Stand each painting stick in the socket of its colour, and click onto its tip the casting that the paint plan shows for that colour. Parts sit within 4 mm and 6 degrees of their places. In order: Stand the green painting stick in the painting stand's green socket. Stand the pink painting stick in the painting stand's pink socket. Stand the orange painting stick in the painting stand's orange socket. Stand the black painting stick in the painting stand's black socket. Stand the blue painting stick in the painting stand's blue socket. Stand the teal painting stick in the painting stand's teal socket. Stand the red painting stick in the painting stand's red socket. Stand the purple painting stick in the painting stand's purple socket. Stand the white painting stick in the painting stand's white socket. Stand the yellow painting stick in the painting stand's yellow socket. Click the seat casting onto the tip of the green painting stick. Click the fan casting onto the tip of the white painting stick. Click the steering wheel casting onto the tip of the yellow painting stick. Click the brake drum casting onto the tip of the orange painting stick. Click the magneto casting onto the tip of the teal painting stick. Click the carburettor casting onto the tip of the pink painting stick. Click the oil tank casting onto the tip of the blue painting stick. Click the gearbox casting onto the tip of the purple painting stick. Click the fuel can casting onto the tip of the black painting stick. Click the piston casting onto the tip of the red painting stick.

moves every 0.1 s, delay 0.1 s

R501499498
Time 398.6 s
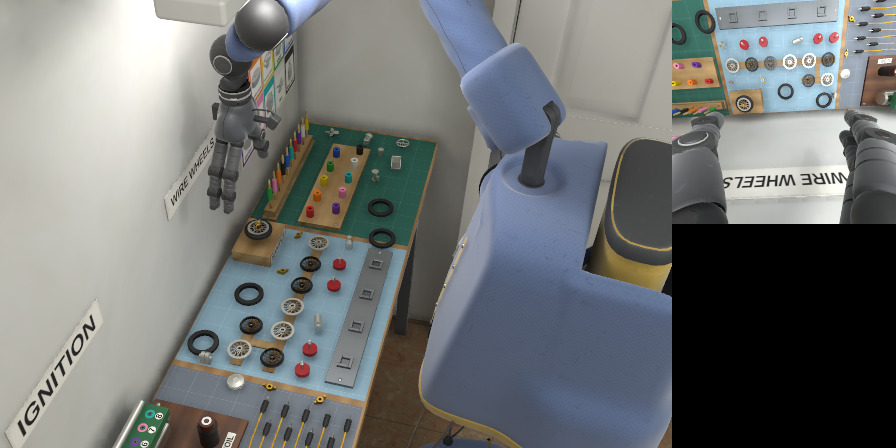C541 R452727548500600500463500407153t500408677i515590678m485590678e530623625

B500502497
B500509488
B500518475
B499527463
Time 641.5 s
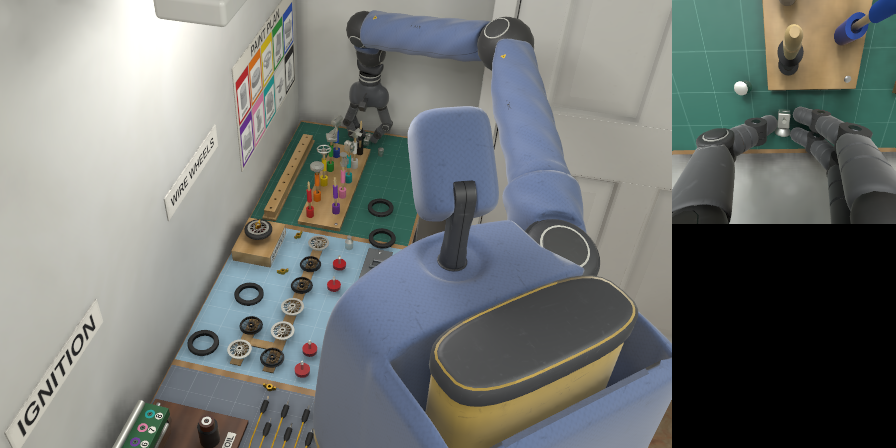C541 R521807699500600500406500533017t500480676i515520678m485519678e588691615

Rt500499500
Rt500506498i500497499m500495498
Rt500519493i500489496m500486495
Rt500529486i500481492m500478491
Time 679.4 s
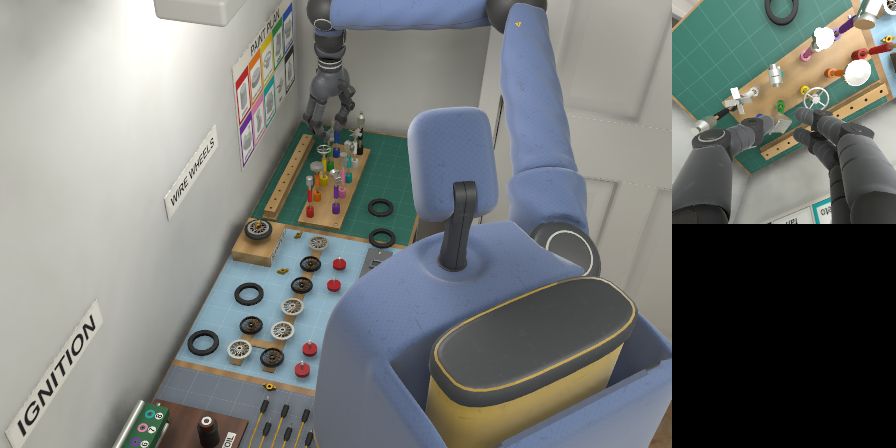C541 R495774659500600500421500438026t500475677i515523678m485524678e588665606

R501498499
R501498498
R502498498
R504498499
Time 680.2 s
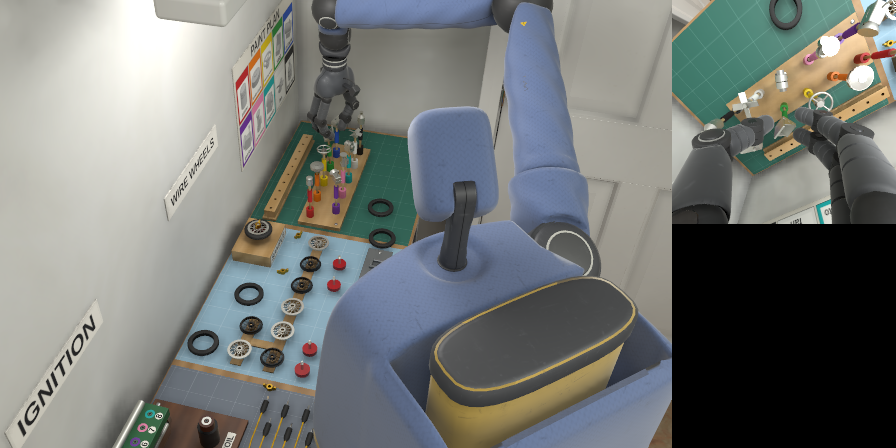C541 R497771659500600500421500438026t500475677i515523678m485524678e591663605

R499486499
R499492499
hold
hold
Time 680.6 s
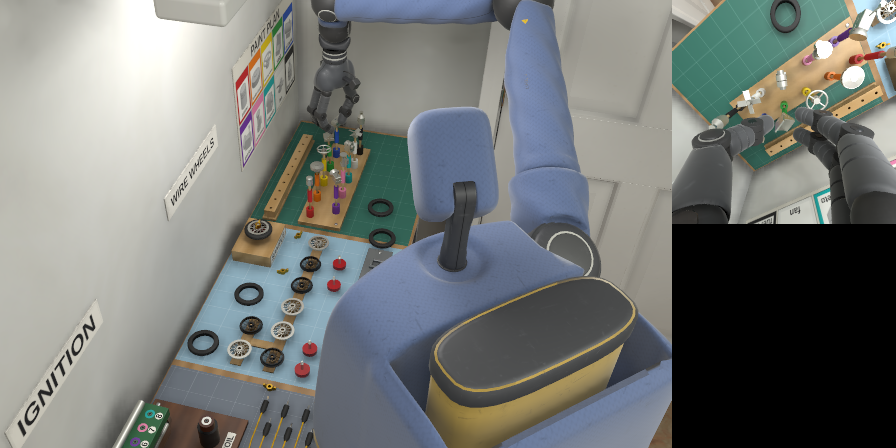C541 R497768659500600500421500438026t500475677i515523678m485524678e591662605

R500498499
R500498499500501500500
R501500500500504500500
R502504501500508500500
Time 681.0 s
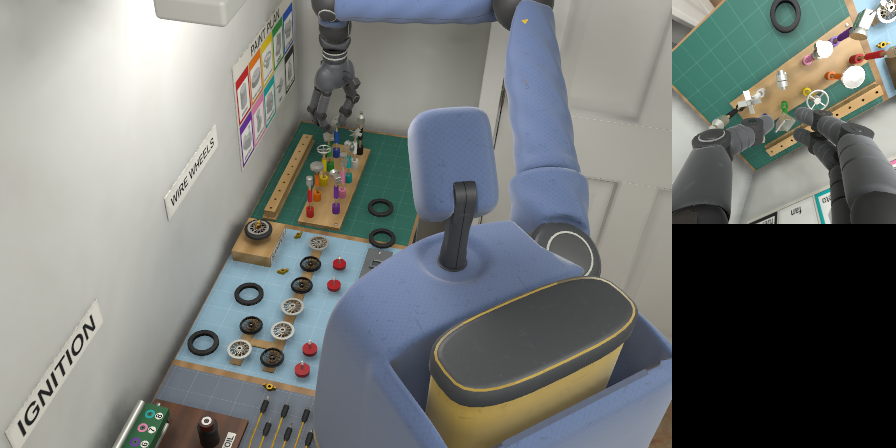C541 R498769659500600500419500442026t500475677i515523678m485524678e591662605

R503507503500512500500
R503507505500514500500
R502506504501513500500
R502504502501510500500e499506503
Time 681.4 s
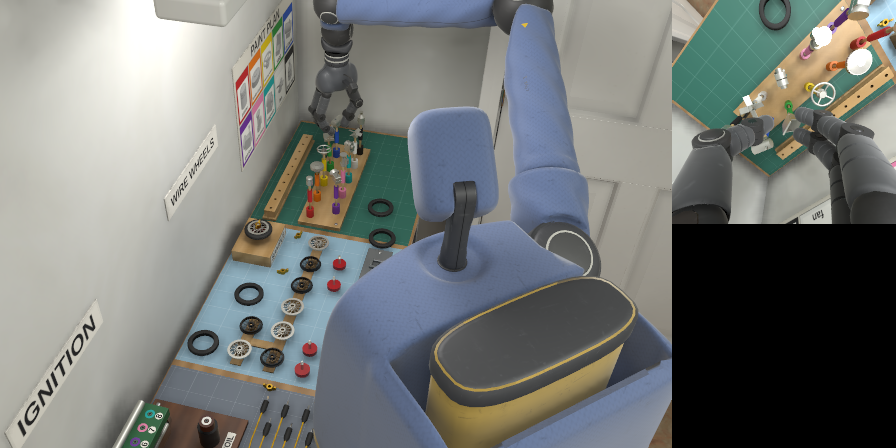C541 R499772662500600500410500456026t500475677i515523678m485524678e592666606

R503501499500506500500e500503501
R504499497
R503499497
R502498498
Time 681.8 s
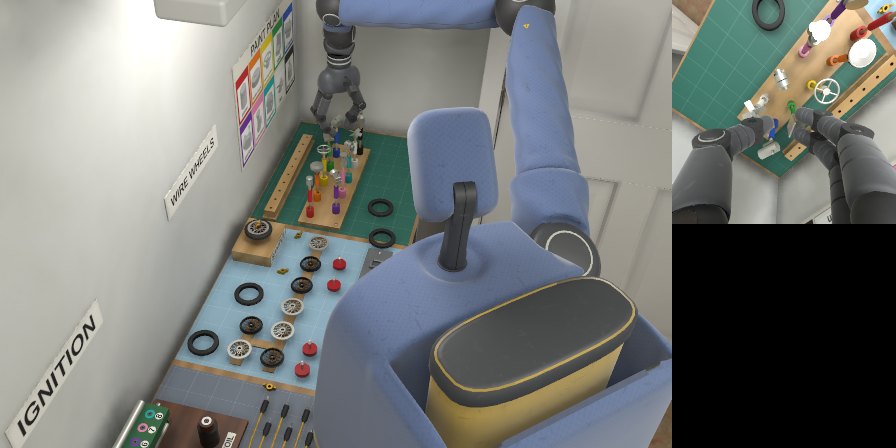C541 R500773662500600500408500461026t500475677i515523678m485524678e593666606

R501498498
R501498497
R502498497
R502498498
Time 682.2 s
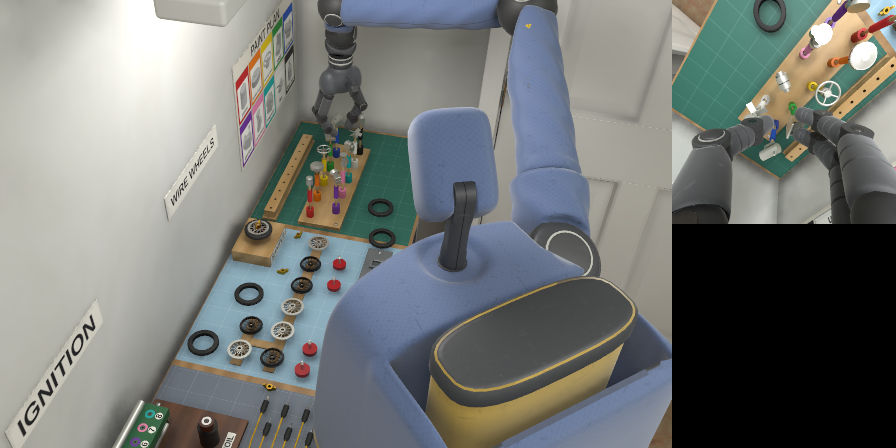C541 R501773661500600500408500461026t500475677i515523678m485524678e594666606

R502499498
hold
hold
R500498499
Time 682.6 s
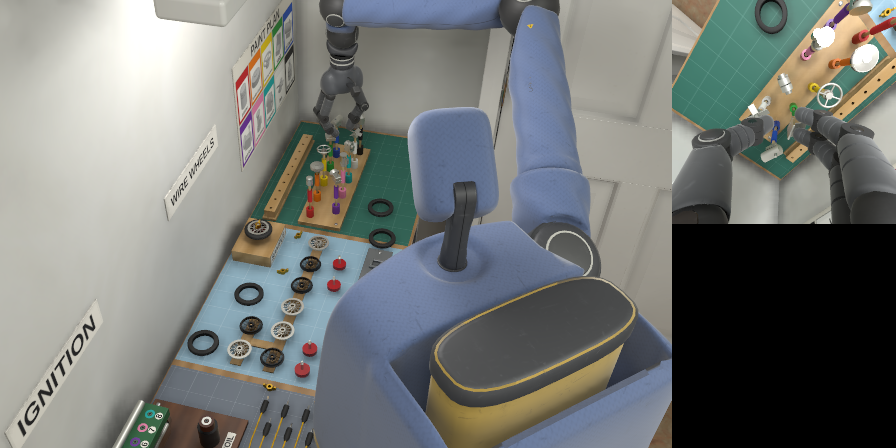C541 R502773661500600500408500461026t500475677i515523678m485524678e595666606

hold
R499498499
hold
R498498499
hold
R498499499
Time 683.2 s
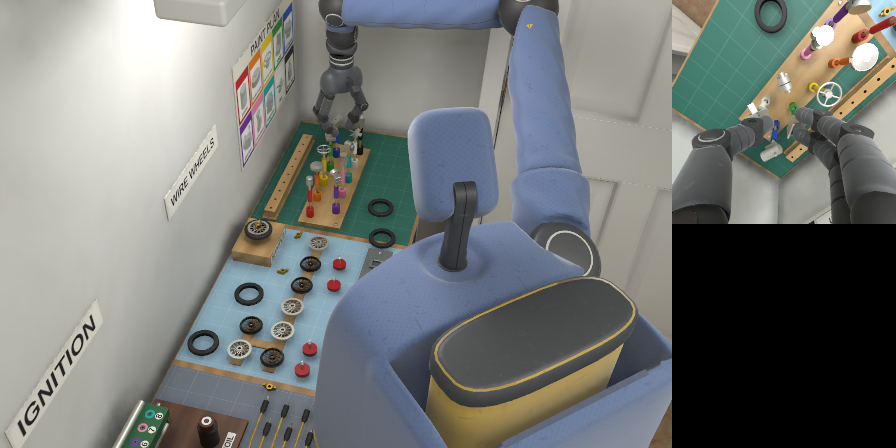C541 R501773661500600500408500461026t500475677i515523678m485524678e594666606

R497499500
R496497500
R497489499e492490496
R499483498e492481492
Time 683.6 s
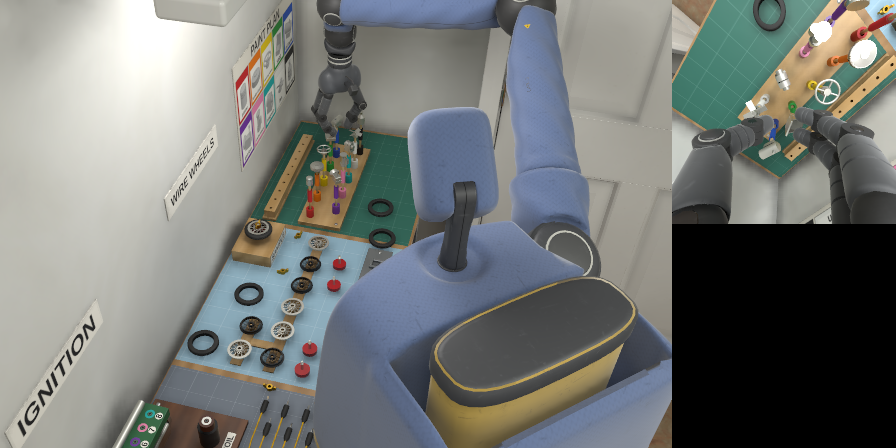C541 R500772662500600500408500461026t500475677i515523678m485524678e593664606

R499485498e494487494
hold
hold
hold
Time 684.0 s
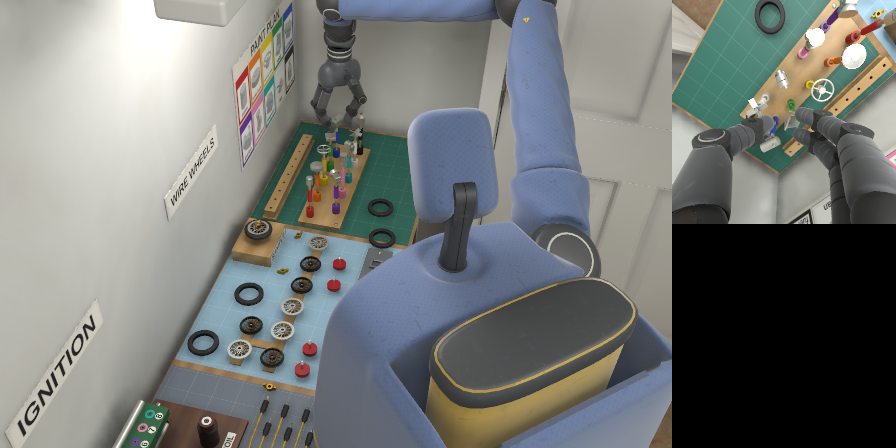C541 R500768662500600500408500461026t500475677i515523678m485524678e592660604

hold
hold
hold
R500498498
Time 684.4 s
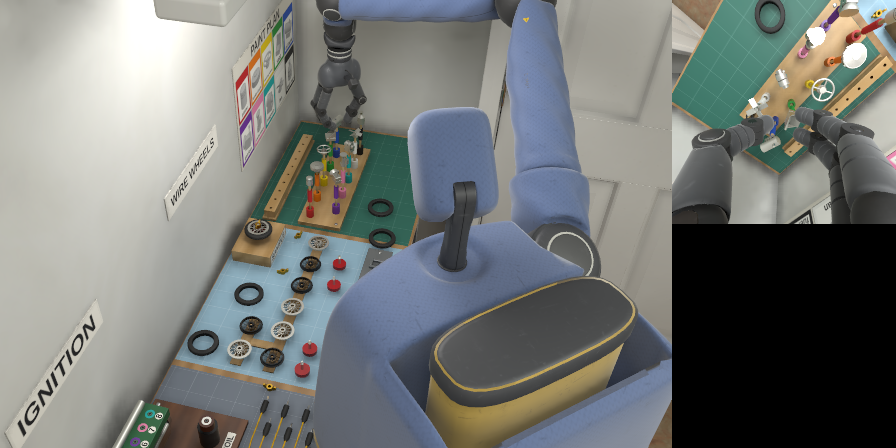C541 R500768662500600500408500461026t500475677i515523678m485524678e592660604

R500498498
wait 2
R498489497500498500500
R496480495500495500500
R494477490500489500500
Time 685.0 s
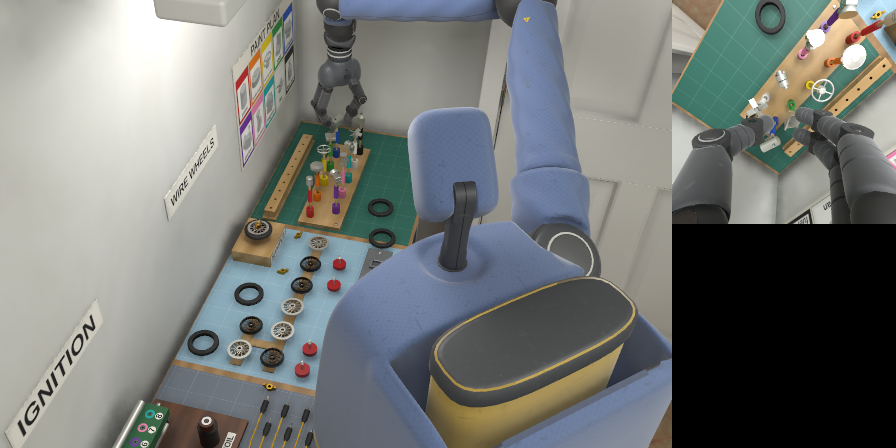C541 R500765661500600500409500459026t500475677i515523678m485524678e592658603

R491479485500484499500
R489480484500482499500
R489481485500482500500e491485492
R490480485500482500500
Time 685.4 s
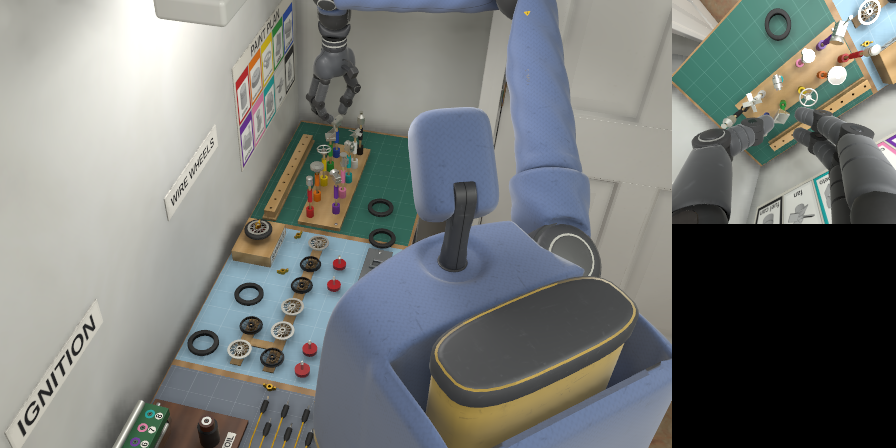C541 R496757656500600500421500439026t500475677i515523678m485524678e589651599

R490481485500483500500
R491484487500486500500
R493488490500489500500
R496493494500494500500
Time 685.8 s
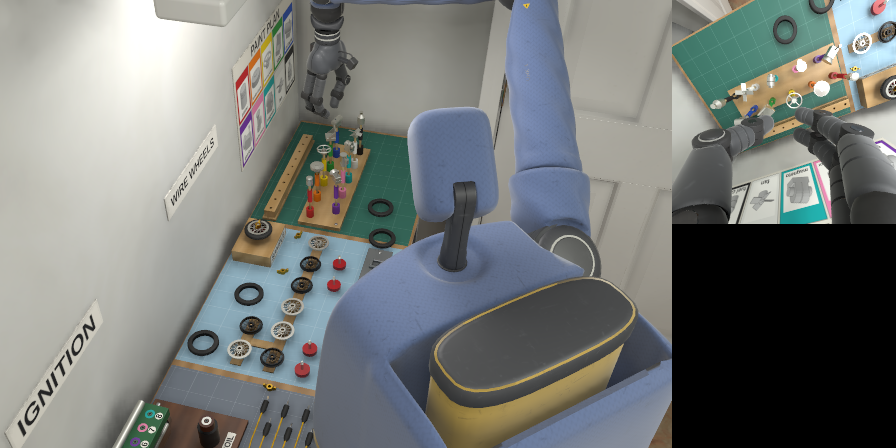C541 R492750650500600501437501422026t500475677i515523678m485524678e587646596

hold
R500498499
hold
hold
